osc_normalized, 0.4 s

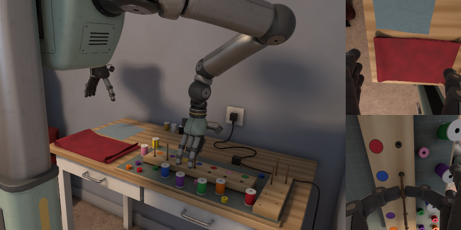R 397 -225 84, -5 -1 -100, -100 -2 5, 3, tips 0 -12 128, 23 78 145, 0 8 130, -23 78 145. L 480 319 213, 0 0 -100, 0 -100 0, 126, tips 0 76 145, 23 -74 147, 0 -74 147, -23 -74 147. Base. Camera -423 -632 501, 82 50 -28, 53 -85 3

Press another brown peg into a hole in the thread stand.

[0.034, -0.161, 0.129, 0.000, 0.000, 0.000, 0.66, 0.000, -0.037, 0.000, 0.000, 0.105, -0.063, 0.000, 0.055, 0.001, 0.000, 0.102, -0.058, 0.000, 0.000, 0.000, 0.000, 0.000, 0.000, -1.00, 0.000, 0.000, 0.000, 0.000, 0.000, 0.000, 0.000, 0.000, 0.000, 0.000, 0.000, 0.000, 0.000, 0.000, 0.000]
